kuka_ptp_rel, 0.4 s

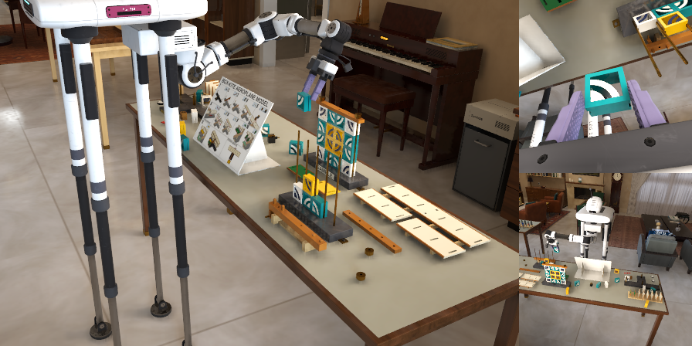R joints -6 112 86 91 43 98 -82, 537 -343 351, -42 5 -91, -11 -99 -1, 53. Torso joints 682. Base. Camera -479 -1789 883, 45 79 -43, 87 -49 2

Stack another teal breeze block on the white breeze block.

PTP_REL {A1 9.80, A2 0.15, A3 1.75, A4 -3.93, A5 -0.30, A6 -3.93, A7 -7.70}
GRIP(43.7)
